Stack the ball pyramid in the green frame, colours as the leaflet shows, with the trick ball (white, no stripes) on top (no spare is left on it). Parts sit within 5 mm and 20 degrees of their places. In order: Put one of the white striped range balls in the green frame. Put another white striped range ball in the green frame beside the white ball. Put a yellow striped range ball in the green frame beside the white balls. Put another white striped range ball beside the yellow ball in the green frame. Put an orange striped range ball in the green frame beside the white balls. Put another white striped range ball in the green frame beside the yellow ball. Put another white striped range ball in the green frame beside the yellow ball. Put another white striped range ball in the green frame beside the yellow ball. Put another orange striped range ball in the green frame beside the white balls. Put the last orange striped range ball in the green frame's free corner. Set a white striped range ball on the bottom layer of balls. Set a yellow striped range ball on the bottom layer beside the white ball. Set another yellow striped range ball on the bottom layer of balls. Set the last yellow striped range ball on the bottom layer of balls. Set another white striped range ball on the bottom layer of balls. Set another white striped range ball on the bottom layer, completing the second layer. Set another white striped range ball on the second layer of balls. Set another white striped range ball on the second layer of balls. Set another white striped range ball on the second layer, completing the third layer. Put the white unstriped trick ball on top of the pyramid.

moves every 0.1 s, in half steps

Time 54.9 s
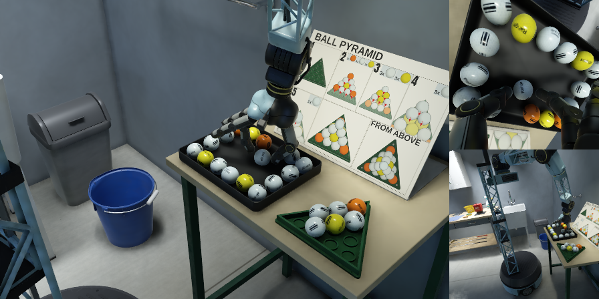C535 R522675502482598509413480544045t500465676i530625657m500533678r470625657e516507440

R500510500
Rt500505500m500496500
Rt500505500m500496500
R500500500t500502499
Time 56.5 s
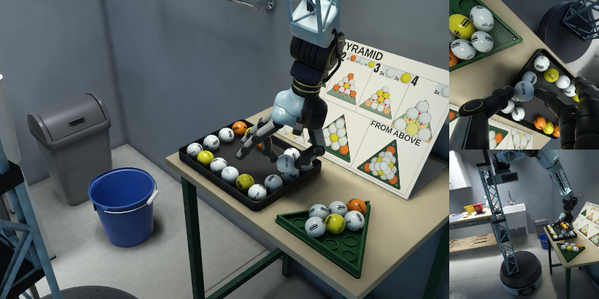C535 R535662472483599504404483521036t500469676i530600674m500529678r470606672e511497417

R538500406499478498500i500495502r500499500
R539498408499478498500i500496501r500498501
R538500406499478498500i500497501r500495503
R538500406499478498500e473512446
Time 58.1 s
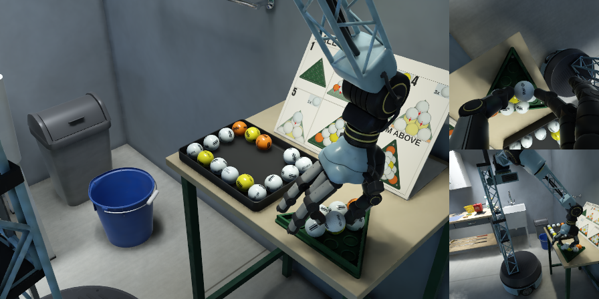C535 R553665428486599498402486486036t500469676i530595676m500529678r470600674e500505394

R503538501
R501538502
R497534502e498530504
R497526502t500506499m500491498e496524500
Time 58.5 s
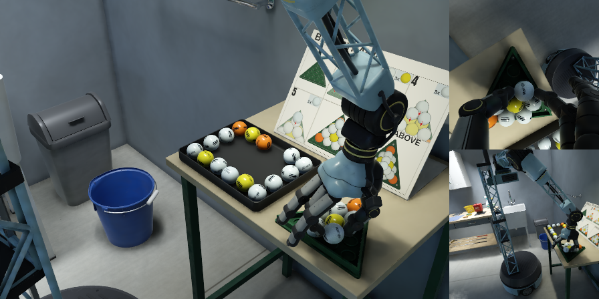C535 R553673428486599498402486486036t500469676i530595676m500529678r470600674e500513396

R497518502t500502499m500497499
R499512503t500499500m500501500
hold
Rt500499500
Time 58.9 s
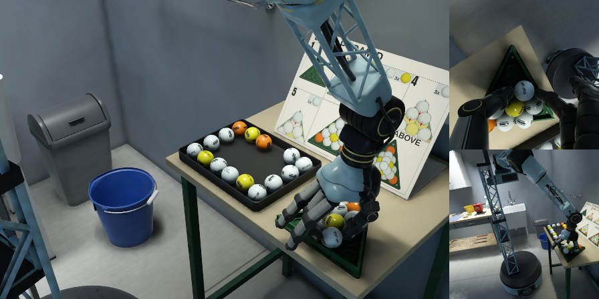C535 R553675429486599498402486486039t500468676i530595676m500531678r470600674e500515396

Rt500499500m500501500
Rt500497500m500503500
Rt500497500
Rt500497500i500510495r500508495
Ri500520489r500514491
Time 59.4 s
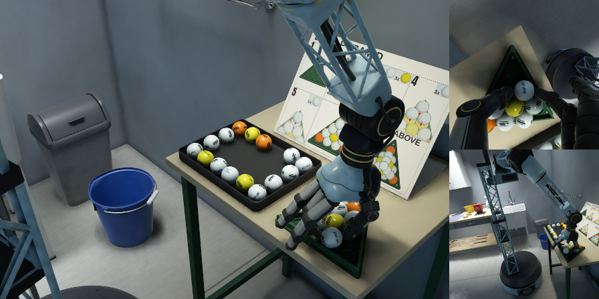C535 R553675428486599498402486486044t500465676i530595676m500533678r470601674e500515396

R500494500i500520488r500514491
R500486500i500518488r500513490
R500470500i500511492r500511491
R497454502i500507494
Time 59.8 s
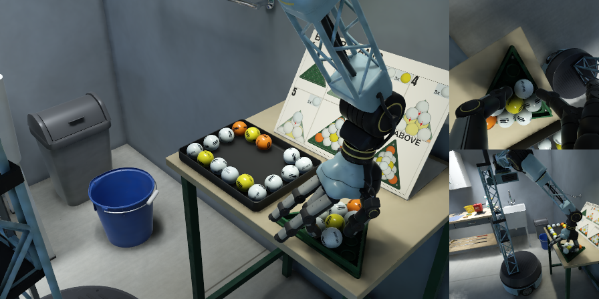C535 R553672428486599498402486486046t500464676i530621660m500534678r470619662e500512395

R486448515501500502500i500504497r500505495
R471454530502500503500r500503498
R452472553503502505500e502470499
R439488570504502507500
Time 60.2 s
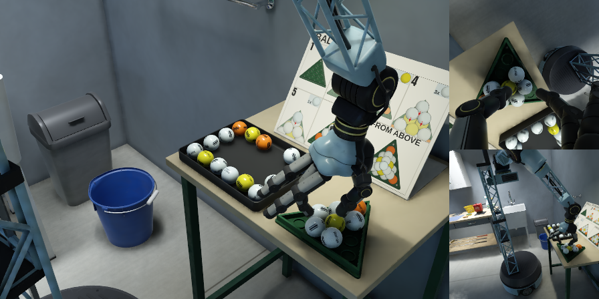C535 R547663435485599499402485487046t500464676i530625657m500534678r470625657e500502395

R429496581507502508500
R429498585507504508500
R426500584505504509500e513500522
R428500583505504509500e510502522
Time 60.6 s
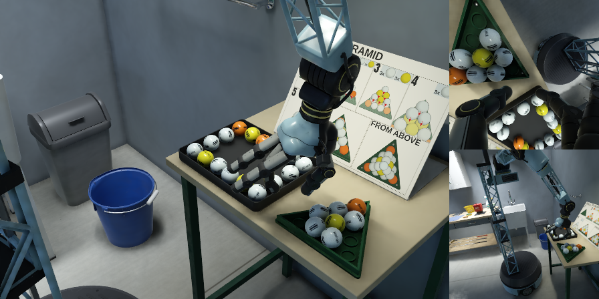C535 R532663453480598503403480489046t500464676i530625657m500534678r470625657e503500400

R427500582507504508500e513502522
R427500582507504508500e514500529
R424502584507504508500e514506529
R430496582507504508500e515504533
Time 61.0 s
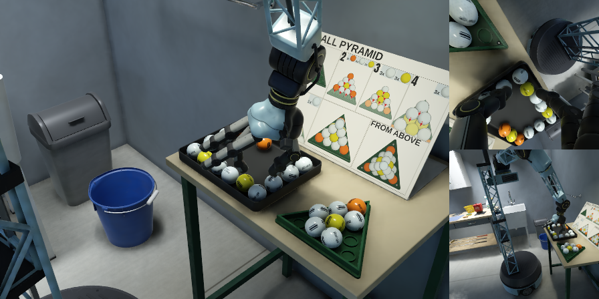C535 R516662470476597508403476491046t500464676i530625657m500534678r470625657e507499406

R426502584507502508500e516510535
R429498585506504506500e516512539
R424502584505504509500
R428498583507504508500
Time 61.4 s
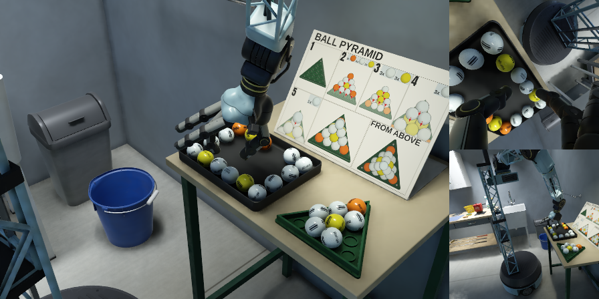C535 R500662488471595512404472493046t500464676i530624657m500534678r470625657e510501415

R425504583507504508500e515518547
R430502582506504506500e515518549
R435504575506504506500
R444506563506504506500
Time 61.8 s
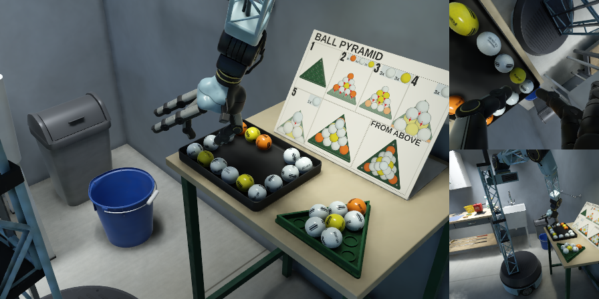C535 R487663504467593516405468494046t500464676i530624657m500534678r470625657e514505427

R463506540
R482504520
hold
hold
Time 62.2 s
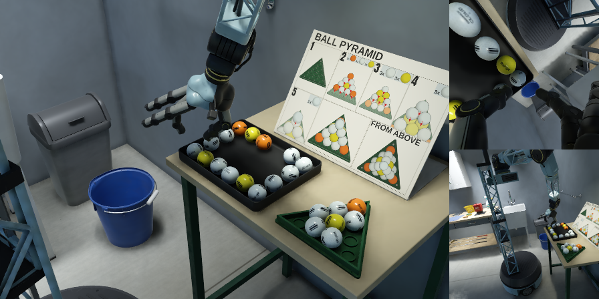C535 R480664511466592519406466495046t500464676i530624657m500534678r470625657e515506432

hold
R501514497
R501528497
R501538497e495540496
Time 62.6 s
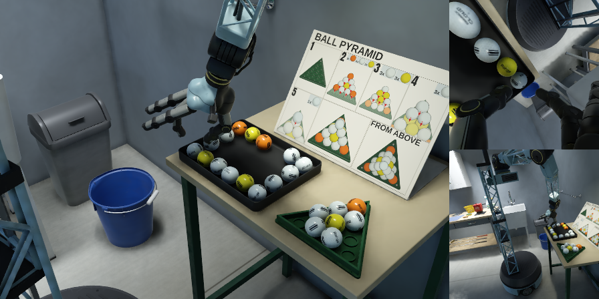C535 R480667511466592519406466495046t500464676i530624657m500534678r470625657e515509432

R499540498e494542494
R499534498e497532502
R498526501t500502500m500498500e498524508
R501520502500500500500t500505500m500495500e499516505
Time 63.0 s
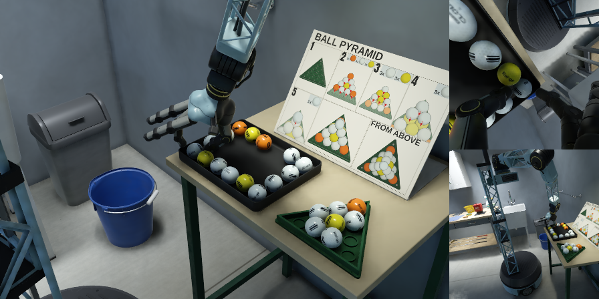C535 R480674511465592519406466495046t500464676i530624657m500534678r470625657e514516432

R500512500t500505500e499508503
Rt500505500m500495500e500504504
R500502500t500501500m500499500
Rt500503499i500499501m500495499r500499501
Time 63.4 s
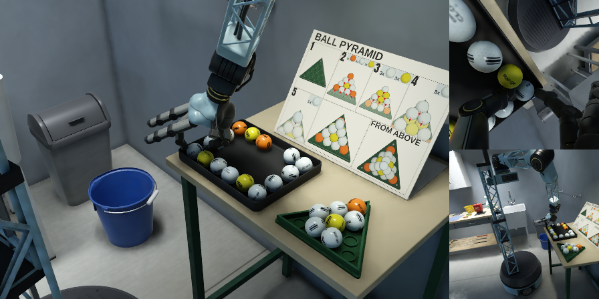C535 R480676511465592519406466495038t500468676i530624657m500530678r470625657e514517432

Rt500505498i500496504m500491497r500496504
R500498500t500507498i500493506m500487496r500493506
R500494500i500491507r500491507
R500486500t500507498i500490507r500490507
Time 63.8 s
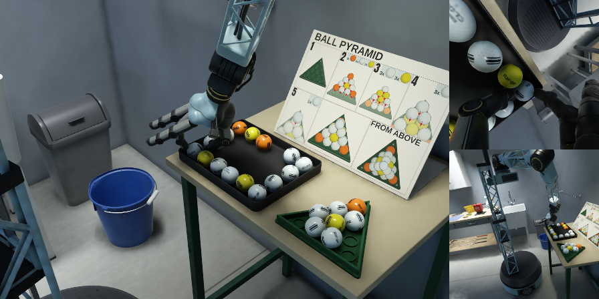C535 R480676511465592519406466495036t500469676i530616665m500528678r470616664e514517432

R500470500t500508498i500494505r500494505
R502452496500502500500i500498501r500498501
R514442485498510501500r500501499
R527444471497518502500i500499501r500499501e493450451
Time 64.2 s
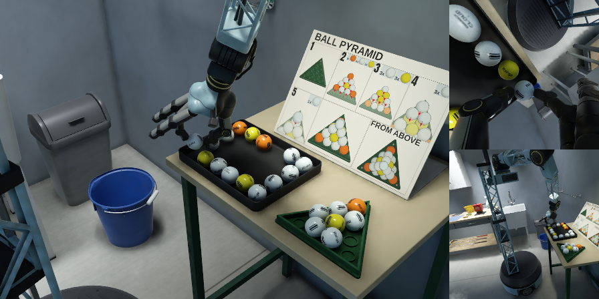C535 R481667510466592519406466498036t500469676i530608670m500528678r470608670e515508431

R545460451493530504500i500495503r500495503e483468431
R561478434492540507500
R571492427492546507500i500498501r500498501
R575498422492548507500i500498501r500498501
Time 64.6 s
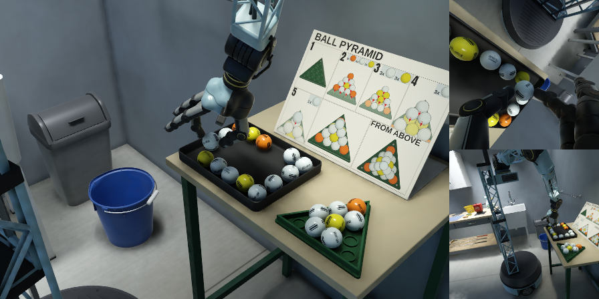C535 R491661499468592523409463521036t500469676i530604673m500528678r470604673e510502415

R575500422492548507500e465506419
R573500423493548508500e461512421
R573500423493548508500i500497501r500498501e462510427
R576502424493548508500
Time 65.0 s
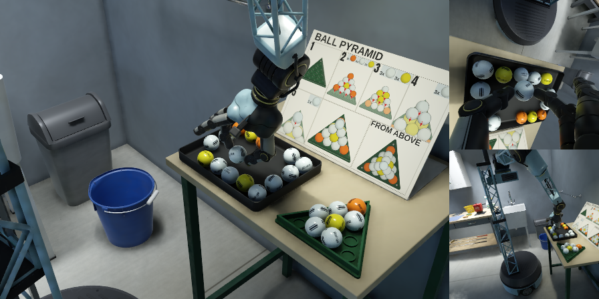C535 R509661480472592529428460557036t500469676i530602674m500528678r470602673e502504398

R573502423496546509500i500497501r500498501
R575498422498546508500i500496502r500498501
R572502421499548510500
R573500423499548510500i500496502r500498501
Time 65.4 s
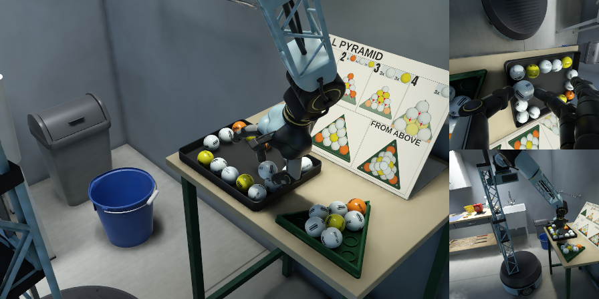C535 R526661464477590536456457579036t500469676i530597675m500528678r470600674e494507386

R573500423499548510500e468524461
R573500423499546510500e468526465
R573502423501548509500
R573502423502548508500
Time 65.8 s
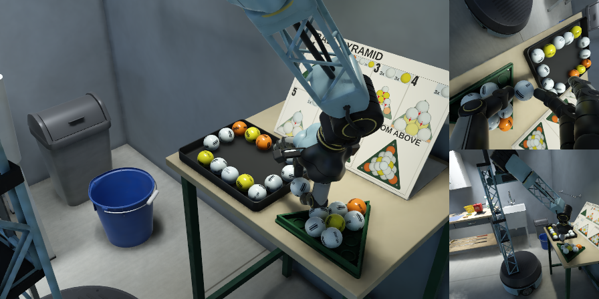C535 R540661449482589542485455588036t500469676i530595676m500528678r470599675e488512378

R573502423505546509500
R571502424505546509500
R564506431504542507500
R555508443505536504500
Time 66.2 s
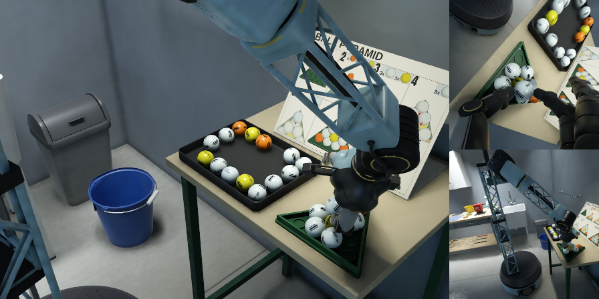C535 R557661431493586550522452585036t500469676i530595676m500528678r470599675e483519375

R535508464503524501500
R517504481500512500500
R506500494
hold
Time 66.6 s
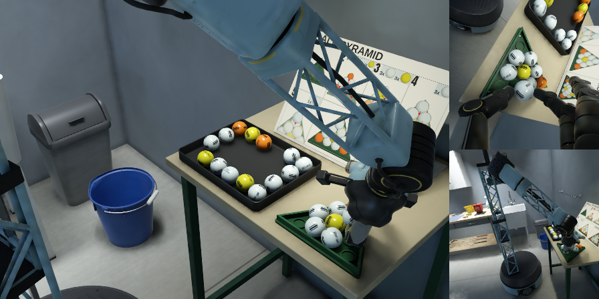C535 R562662426498585552533451581036t500469676i530595676m500528678r470599675e482523374

hold
hold
R500514500e493518500
R502528499e497534506
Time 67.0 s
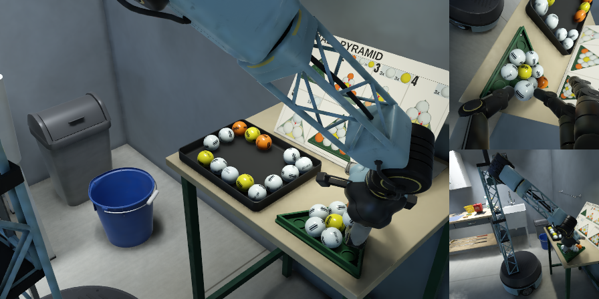C535 R562665426498586552532452581036t500469676i530595676m500528678r470599675e482524374

R502538499e501538513
R502538499
R499536503
R499528503t500506499m500491498r500499500
